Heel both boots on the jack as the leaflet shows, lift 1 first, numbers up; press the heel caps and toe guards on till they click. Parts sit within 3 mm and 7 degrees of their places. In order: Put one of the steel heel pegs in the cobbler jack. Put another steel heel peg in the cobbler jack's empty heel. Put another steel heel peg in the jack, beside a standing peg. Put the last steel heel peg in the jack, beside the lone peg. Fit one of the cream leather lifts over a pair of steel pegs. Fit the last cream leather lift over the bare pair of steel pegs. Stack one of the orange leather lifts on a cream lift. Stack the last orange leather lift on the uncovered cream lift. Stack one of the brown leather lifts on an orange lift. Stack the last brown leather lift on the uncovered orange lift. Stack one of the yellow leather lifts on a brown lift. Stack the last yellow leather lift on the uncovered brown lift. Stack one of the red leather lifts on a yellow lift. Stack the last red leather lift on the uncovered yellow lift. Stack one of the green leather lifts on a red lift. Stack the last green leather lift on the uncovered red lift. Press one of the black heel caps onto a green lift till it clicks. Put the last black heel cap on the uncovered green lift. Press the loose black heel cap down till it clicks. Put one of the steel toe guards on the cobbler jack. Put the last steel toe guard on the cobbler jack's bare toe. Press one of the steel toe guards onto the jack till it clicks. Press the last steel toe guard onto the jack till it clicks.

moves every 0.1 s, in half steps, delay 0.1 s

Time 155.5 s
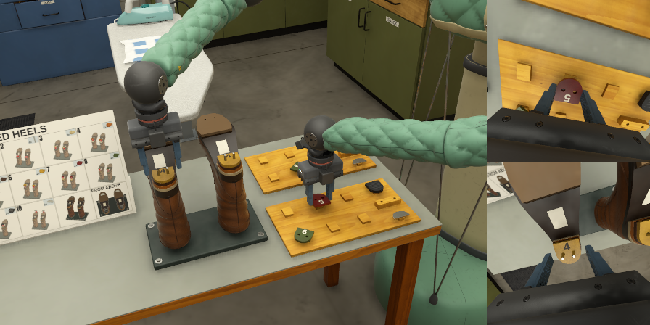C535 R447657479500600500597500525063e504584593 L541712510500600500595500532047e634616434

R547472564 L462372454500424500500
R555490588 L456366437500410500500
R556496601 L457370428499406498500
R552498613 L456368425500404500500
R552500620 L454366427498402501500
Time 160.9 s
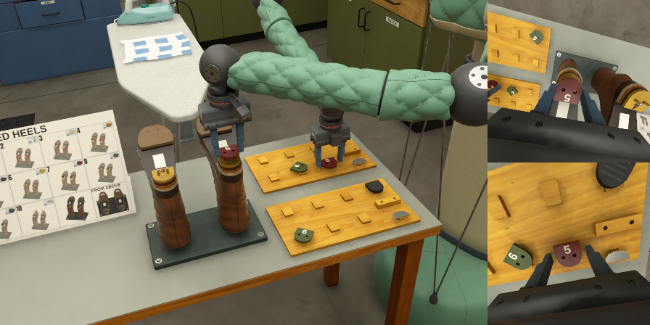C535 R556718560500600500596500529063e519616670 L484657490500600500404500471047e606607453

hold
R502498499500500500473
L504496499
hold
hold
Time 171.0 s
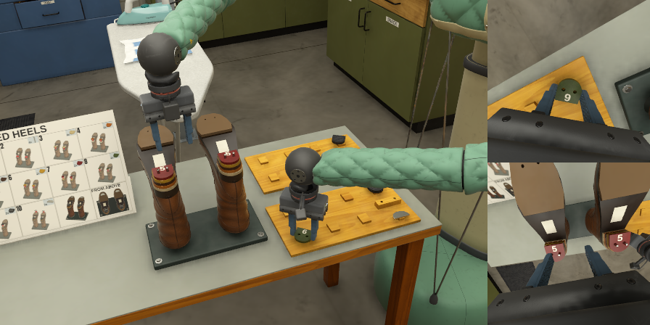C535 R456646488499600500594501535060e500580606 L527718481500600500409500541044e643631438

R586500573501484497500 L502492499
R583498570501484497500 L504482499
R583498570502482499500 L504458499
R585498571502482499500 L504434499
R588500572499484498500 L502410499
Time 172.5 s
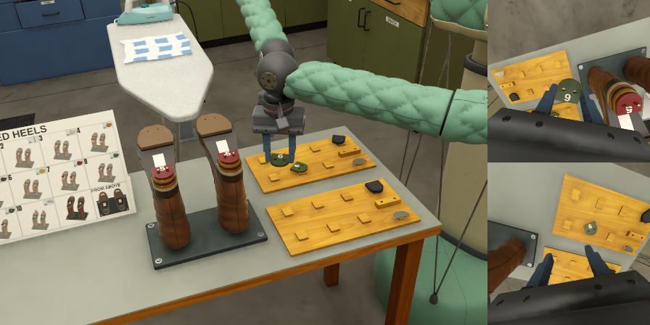C535 R519678544500600500569500573060e506591665 L511658485500600500401500516044e630611433

R572604559500482500500 L399412528500452500500
R554594542500486500500 L410442526498454501500
R535584526500488500500 L419466523498458501500
R517558511500490500500e504520488 L442486515499470503500
R508532504500494500500 L465494508501484502500
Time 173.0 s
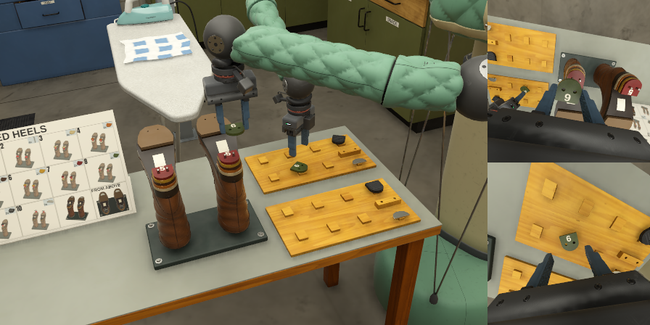C535 R532703556500600500558500581060e512601672 L487642492501600500403501475044e607601449

R504510499 L487498500501492502500
hold
hold
hold
hold
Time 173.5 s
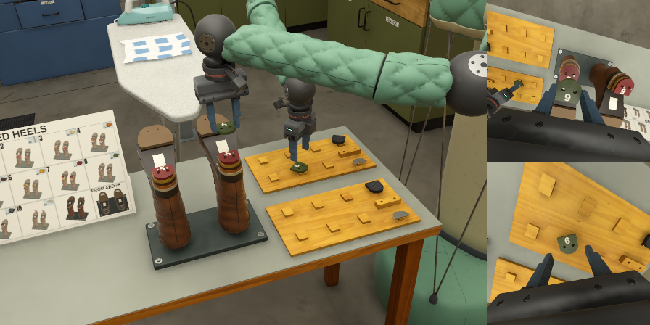C535 R533706556500600500557500582060e512602671 L483641493500600500404500470044e604600452

R501498502
hold
hold
hold
R503498497
hold
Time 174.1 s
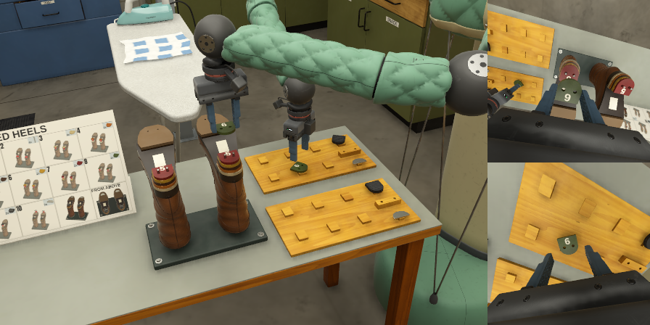C535 R532706556500600500557500582060e512602671 L483642493500600500404500471044e604600452

R502498499
hold
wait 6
R502500499 L504500499
R504504499 L505508496
R504514501 L505522492
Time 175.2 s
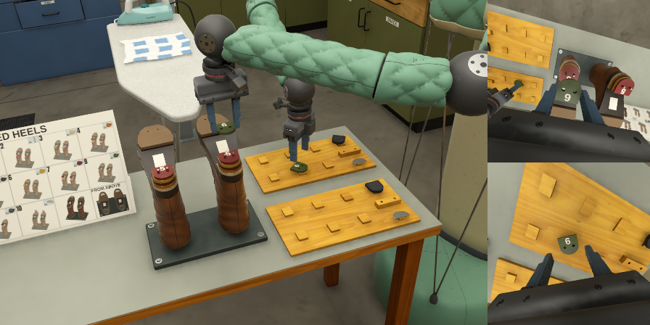C535 R532706556500600500557500582060e512602671 L483642493500600500404500471044e604600452

R504524501500498500500 L507536489500502500500
R504536501 L505546492
R504540499 L505548496
R502534499 L504538499
R502524499 L504526499
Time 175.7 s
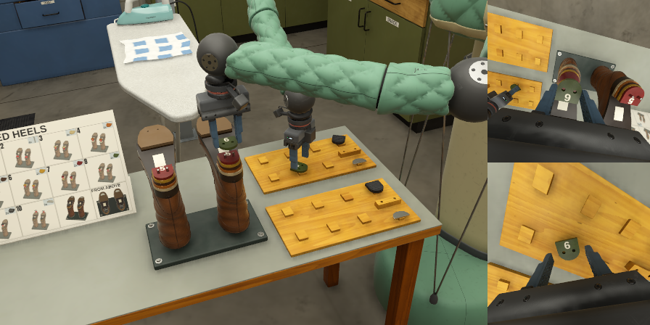C535 R533714556500600500556500583060e513606669 L484652491501600500404501471044e605604453

R503514501 L504518501
R504506501 L504512501
L504506501
L503502501
L502500499
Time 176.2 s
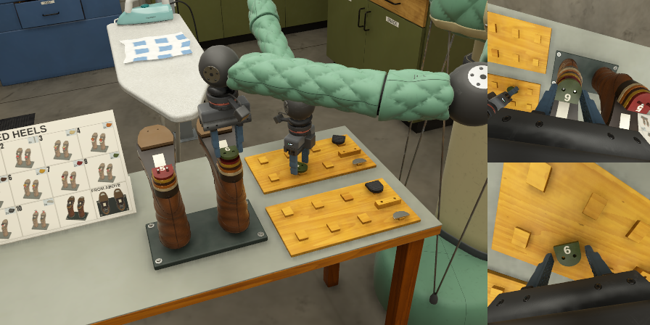C535 R533718556500600500556500583060e514608668 L484657491500600500404501471044e606607454

hold
hold
R502496499500500500473
hold
L504496501
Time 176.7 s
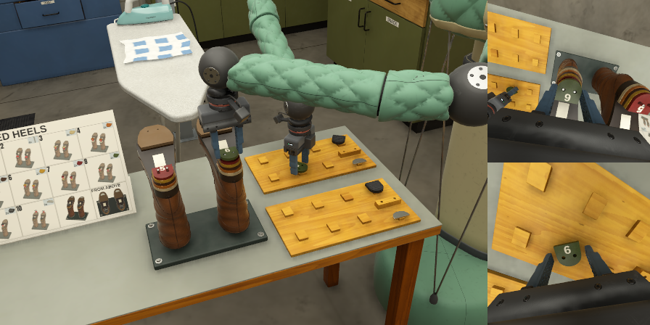C535 R532718556500600500556500583050e514608668 L484658491500600500404500471044e606607454

hold
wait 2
L502500499
L503502501500500500514
R503492501 L504502501
R503482501
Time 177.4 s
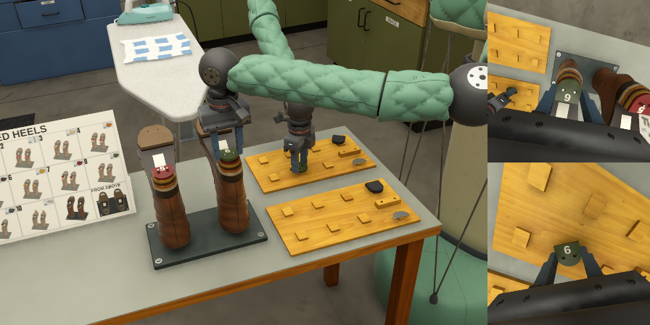C535 R532718556500600500556500583044e514608668 L484659491501600500404501471044e606607454

R502458499 L504496499
R504434499 L504492499
R499410496 L504480501
R493396492500502500500e482454504 L511466500
R477392478502506499500 L529458498
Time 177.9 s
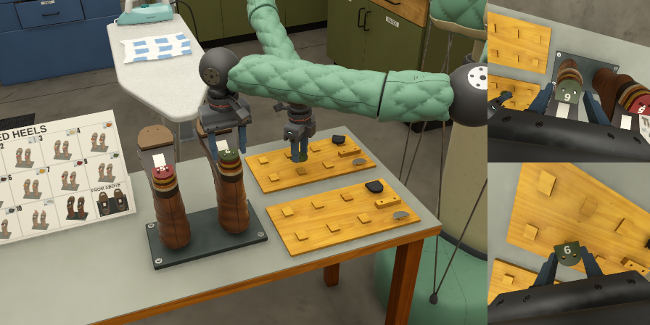C535 R532705556500600500556500583044e512602671 L484658491501600500404501471058e606607453

R459388462503510501500 L554458491
R441388443502514499500 L585472482
R427386433500518500500 L609488473500500500500
R424390430500518500500 L626498465
R418386427501518502500 L634498460
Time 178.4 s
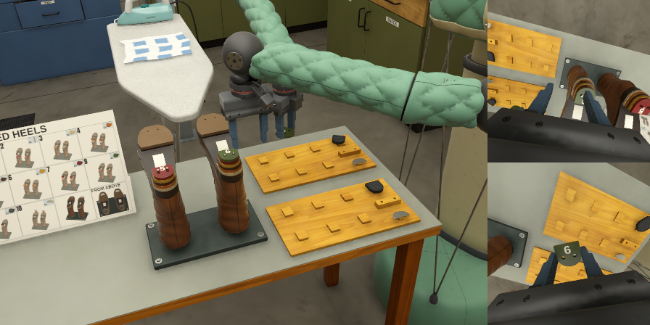C535 R520678545500600500564500577044e507592667 L500650488500600500404500471058e618608442

R418388427501518502500e473464437 L635498462
R419390429500520500500e474462435 L633498467
R419398429500518500500 L626498484
R420414431501518502500 L620500501
R422442431501518502500 L611510524
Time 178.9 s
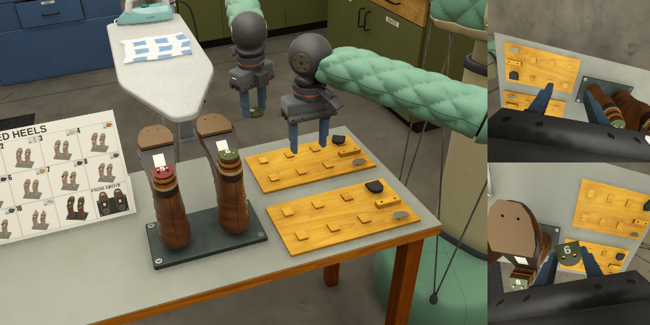C535 R498650527501600500576499565044e500582653 L533650479499600500404499471058e646613424

R419466429498518501500 L604526541
R422484431498518501500 L595552563
R422494431499518503500 L589576581
R421500429501518502500 L585594601
R422500431501518502500 L580602609
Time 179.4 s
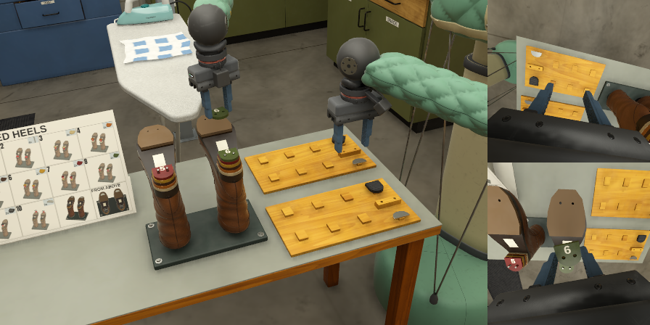C535 R477641508501600500586499552044e498579633 L558660492500600500404500471058e662622422

R419498429499520503500 L579608618
R419496429499518504500 L577606613
R422498431499518503500 L573606595e527562545
R429498434499516503500 L565602574e529552538
R440500445499514503500 L547594549e525540529
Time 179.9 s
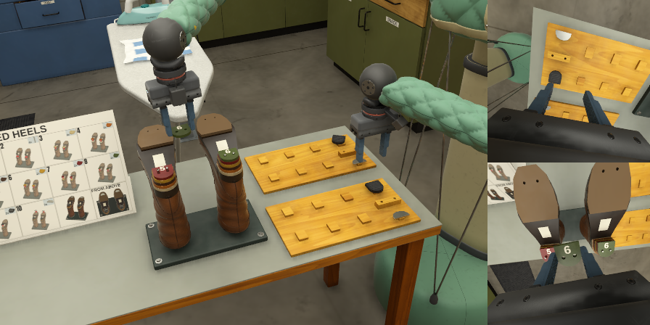C535 R456641490501600500593499537044e499579610 L577688519500600500404500471058e669641434

R457498458501510504500 L529578528e518530521
R475498479501506504500 L512548510e510514511
R493498492 L506526504
R499500503
hold
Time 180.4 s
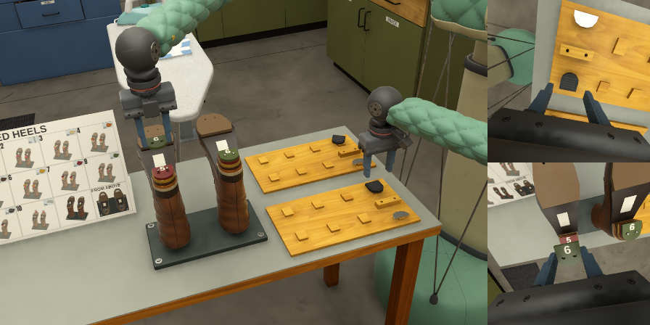C535 R445641481500600501596500529044e501577596 L584705526500600500404500471058e674647439

R503498501
L502498499
hold
hold
hold
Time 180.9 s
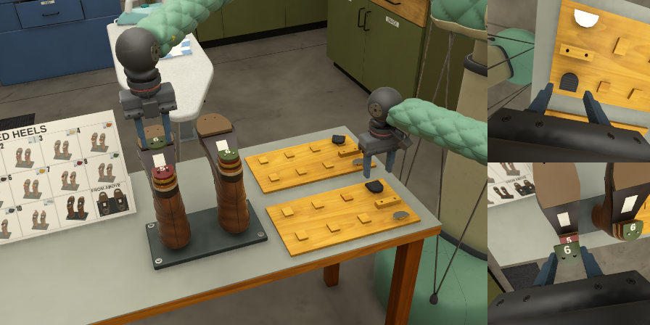C535 R445642481500600501596500529044e501577595 L584706526500600500404500471058e675648439

hold
R503494503
L501498502
hold
hold
hold
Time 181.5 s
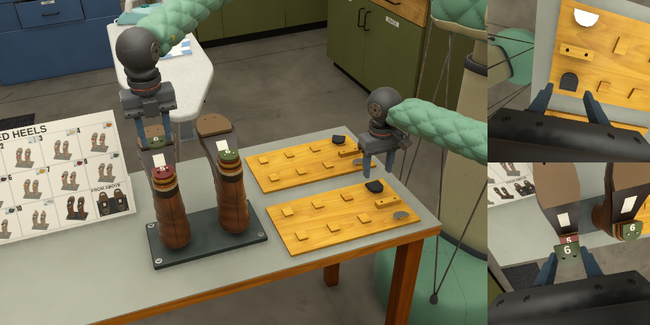C535 R445642481500600501596500529044e501577596 L584706527500600500404500471058e674648439

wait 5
R504500499 L503500501
R505508496 L503504501500498500500
R506522494 L502516499
R507534491500502500500 L500526500
R507544489 L502536499
R505546492498500501500 L502538499
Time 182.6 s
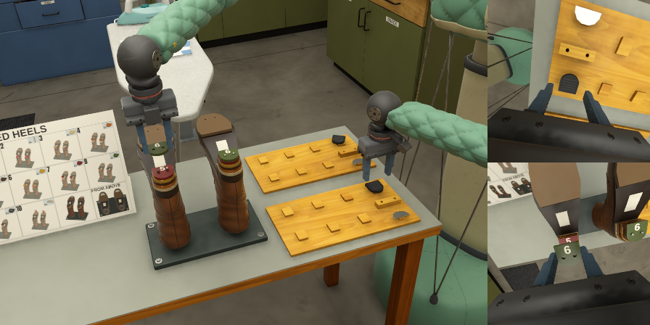C535 R446646480500600501596500529044e502579594 L584709527501600500404500470058e675649440

R504538499 L502534499
R505528502 L503526501
R503516501 L503516501
R503512501
R503506501
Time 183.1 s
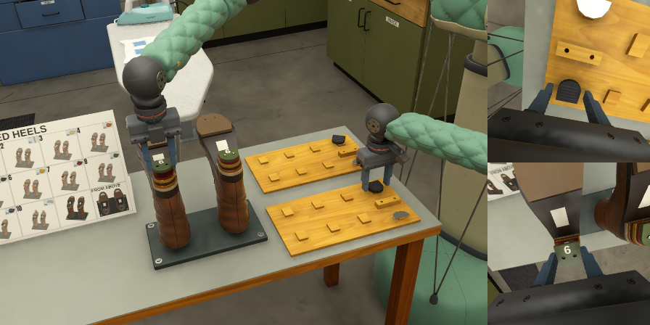C535 R446656479500600500596500529044e504584592 L584717527501600500404500470058e676651442

hold
R503498501
L503498501501500502473
hold
hold
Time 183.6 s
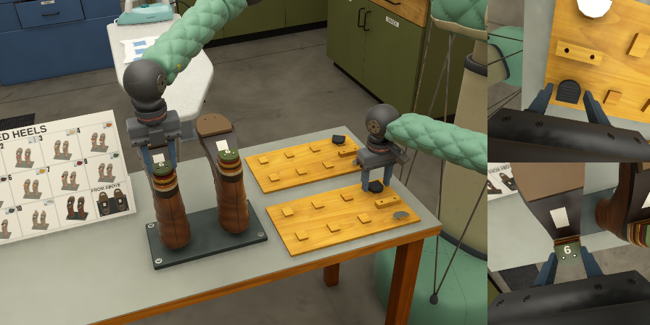C535 R446658479500600500596500529044e504585592 L584717527500600500404500470058e677651442

L502498499
hold
hold
R502500499
R503504501500500500514 L503498501500500500490
hold
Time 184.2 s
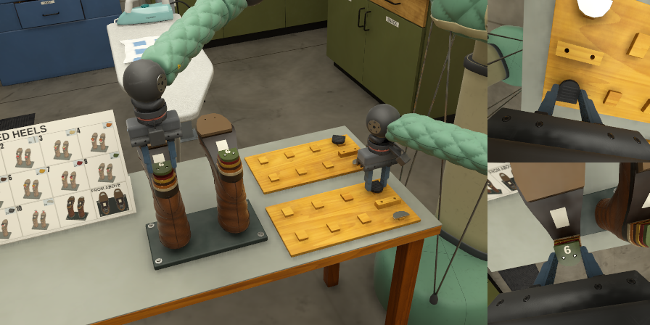C535 R446658479500600500596500529044e504585592 L584718527500600500404500470039e677651442

R504498501
hold
L502496499
L502492499
R503494501 L500482500e485490493
